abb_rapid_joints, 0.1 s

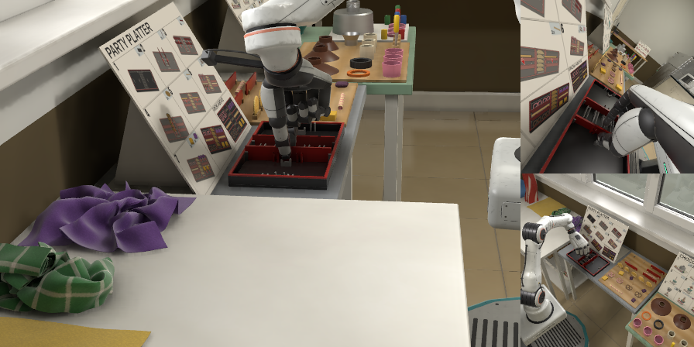R joints -36 27 94 -67 106 102, 544 172 770, 0 -10 -99, 0 -99 10, 6, tips 21 49 176, 22 90 178, 9 62 100, -14 58 89, -31 56 80. Torso joints 307. Base. Camera 168 1582 1266, 27 -89 -35, -96 -28 -4
MoveAbsJ [-35.5,27.1,93.9,-67.4,106.4,102.0], vmax, fine, tool0;
g_MoveTo 5.5;
Set_thumb [21.5,49.1,175.9];
Set_index [21.7,89.7,177.9];
Set_middle [9.1,62.1,99.9];
Set_ring [-14.3,57.9,88.6];
Set_little [-31.0,56.2,79.7];
Set_torso [307.2];
Set_base [0.0,0.0,0.0];

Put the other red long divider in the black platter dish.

MoveAbsJ [-35.5,26.0,93.1,-68.4,108.4,100.0], vmax, fine, tool0;
g_MoveTo 8.0;
Set_thumb [21.4,46.1,176.9];
Set_index [21.7,86.7,177.9];
Set_middle [9.1,62.1,102.9];
Set_ring [-14.3,57.9,91.6];
Set_little [-30.3,57.0,82.0];
Set_base [-0.1,0.0,0.0];
